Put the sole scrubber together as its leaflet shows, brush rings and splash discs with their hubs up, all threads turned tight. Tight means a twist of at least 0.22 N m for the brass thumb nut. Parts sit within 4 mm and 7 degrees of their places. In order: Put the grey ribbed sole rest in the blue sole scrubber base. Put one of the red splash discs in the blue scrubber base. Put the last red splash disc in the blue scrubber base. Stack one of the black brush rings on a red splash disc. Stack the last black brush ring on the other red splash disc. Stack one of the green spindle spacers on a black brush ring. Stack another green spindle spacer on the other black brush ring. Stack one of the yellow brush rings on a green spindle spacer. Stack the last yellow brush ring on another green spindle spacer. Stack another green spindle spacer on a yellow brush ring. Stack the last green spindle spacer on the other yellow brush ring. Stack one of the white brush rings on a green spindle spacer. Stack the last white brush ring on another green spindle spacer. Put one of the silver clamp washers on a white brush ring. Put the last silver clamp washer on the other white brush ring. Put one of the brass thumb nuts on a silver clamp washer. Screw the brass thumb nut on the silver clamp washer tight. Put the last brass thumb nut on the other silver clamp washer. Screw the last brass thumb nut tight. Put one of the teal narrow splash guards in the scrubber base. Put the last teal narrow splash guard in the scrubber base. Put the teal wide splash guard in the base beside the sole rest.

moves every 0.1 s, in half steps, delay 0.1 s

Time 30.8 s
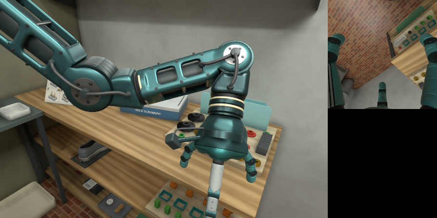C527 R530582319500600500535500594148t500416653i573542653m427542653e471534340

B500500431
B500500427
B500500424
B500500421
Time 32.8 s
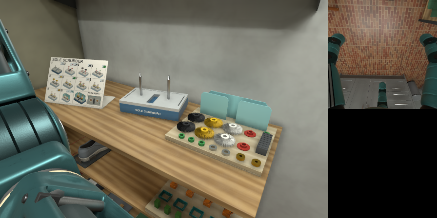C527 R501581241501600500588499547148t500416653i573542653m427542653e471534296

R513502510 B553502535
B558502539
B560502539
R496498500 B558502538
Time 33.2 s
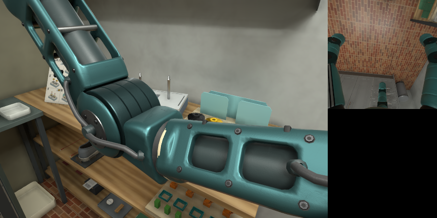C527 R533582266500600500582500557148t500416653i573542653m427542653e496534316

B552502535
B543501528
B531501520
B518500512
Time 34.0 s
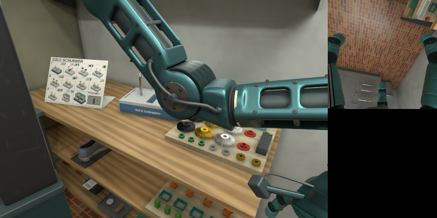C527 R556582288500600500576500565148t500416653i573542653m427542653e514534335

hold
hold
hold
hold
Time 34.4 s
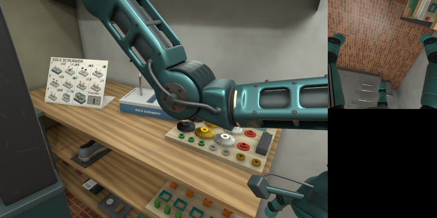C527 R556582289500600500576500565148t500416653i573542653m427542653e514534335

hold
hold
R500506502e500508500
R502516502e500516500
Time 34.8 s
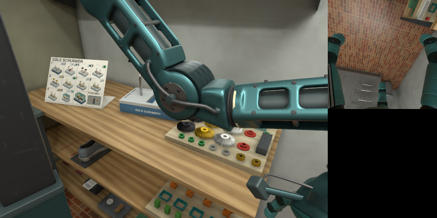C527 R556582288500600500576500565148t500416653i573542653m427542653e514534335

R502524502e500524500
R500530500e500532500
R498538498e500538500
R498546498e500540500
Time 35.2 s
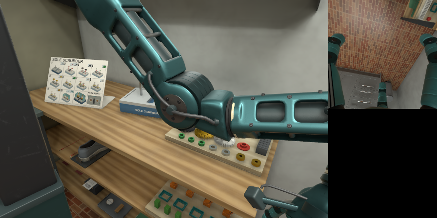C527 R556589288500600500576500565148t500416653i573542653m427542653e514541335

R500550500e500540500
R502548502e500540500
R502542502e500540500
R500538500e500540500
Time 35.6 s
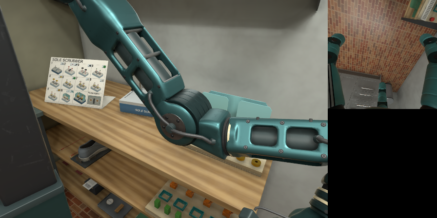C527 R556600288500600500576500565148t500416653i573542653m427542653e514550335

R498538500e500540500
R498538500e500540500
R500536500e500540500
R500538500e500540500
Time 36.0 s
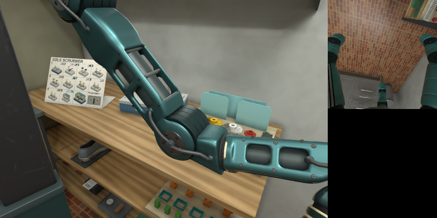C527 R556608288500600500576500565148t500416653i573542653m427542653e514559335

R500538500e500540500
R500542500e500540500
R500540500e500540500
R500538500e500540500
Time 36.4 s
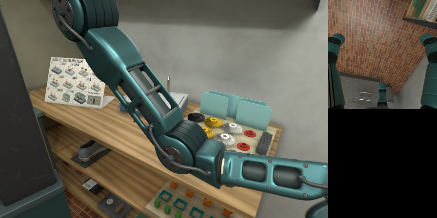C527 R556617288500600500576500565148t500416653i573542653m427542653e514568335

R500540500e500540500
R500540500e500540500
R500538500e500540500
R500538500e500540500
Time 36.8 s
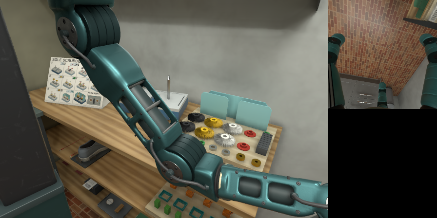C527 R556626288500600500576500565148t500416653i573542653m427542653e514577335

R500542500e500540500
R500540502e500540500
R500538502e500540500
R500538500e500540500
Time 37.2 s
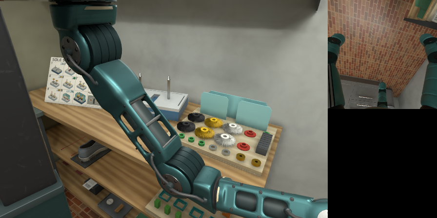C527 R556635288500600500576500565148t500416653i573542653m427542653e514585335

R500540500e500540500
R500540500e500540500
R500538500e500540500
R500540500e500540500
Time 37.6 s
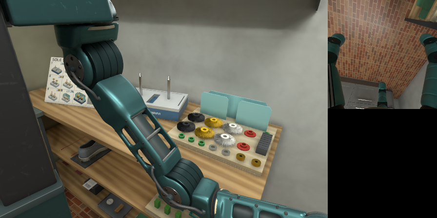C527 R556644288500600500576500565148t500416653i573542653m427542653e514594335

R500540500e500540500
R500536500e500540500
R500530500e500540500
R500522500e500534500
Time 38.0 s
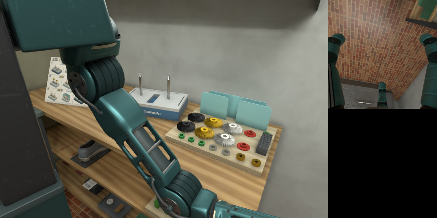C527 R556652288500600500576500565148t500416653i573542653m427542653e514603335

R500516500e500520500
hold
hold
hold
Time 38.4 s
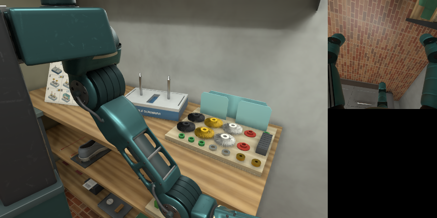C527 R556653288500600500576500565148t500416653i573542653m427542653e514606335

hold
R511492517500486500500t500505500i496498500m504498500
R525480536498470498500t500511500i491495500m509495500
R537468555498458498500t500512500i490494500m510494500
R546460570498448498500t500510500i491495500m509495500
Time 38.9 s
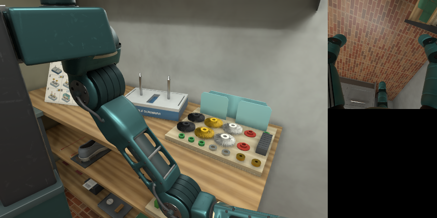C527 R560651293501600499565500576137t500423653i567538653m433538653e515608340

R547454576498444498500t500506500i491495500m509495500
R545450578498446498500t500505500i491495500m509495500
R543448580498450498500t500505500i491495500m509495500
R539452584500452498500t500506500i491495500m509495500
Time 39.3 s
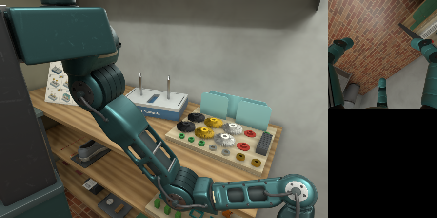C527 R570640310503600498530501596114t500432653i556532653m444532653e517609349

R534464589500454500500t500507500i490494500m510494500
R532476593500458502500t500508500i490494500m510494500
R532488597502460504500t500508500i490494500m510494500
R531494599502458504500t500508500i490494500m510494500
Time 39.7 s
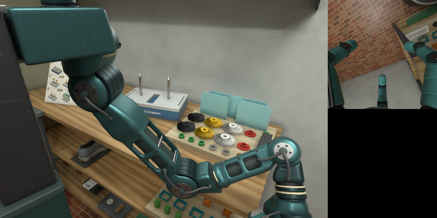C527 R578633330503600499496501600092t500441653i545526653m455526653e520609359

R534498597502458504500t500508500i491495500m509495500
R536500597502456502500t500508500i495497500m505497500
R538498598502454500500t500510500i496498500m504498500
R538490596502454500500i499499500m501499500
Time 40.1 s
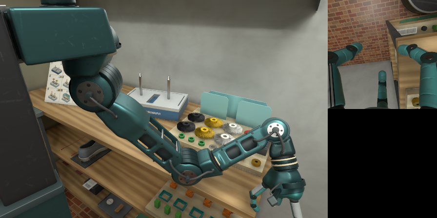C527 R586632352500600500463500593071t500451653i536521653m464521653e522607369

R536476592502454498500t500505499i490494498m510494498
R534464589502456498500t500502500i499499500m501499500
R532458589502456498500t500503499i497498499m503498499
R530456589502456498500t500504500i504502500m496502500
